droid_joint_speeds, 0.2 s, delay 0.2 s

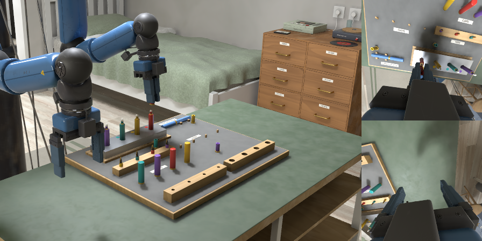R joints -4 30 78 -1 -108 4, 610 -187 976, 0 0 -100, 0 -100 0, 94. L joints 10 -8 127 2 -110 -9, 395 253 975, 14 0 -99, 1 -100 0, 11. Torso joints 772. Base. Camera 1453 -784 1474, -63 69 -36, 73 68 3

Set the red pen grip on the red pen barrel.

[0.00, -0.01, 0.01, 0.00, -0.01, 0.00, 0.00, 0.00, -0.01, 0.01, 0.00, 0.00, 0.00, 0.92, 0.000, 0.000, 0.000, 0.00]
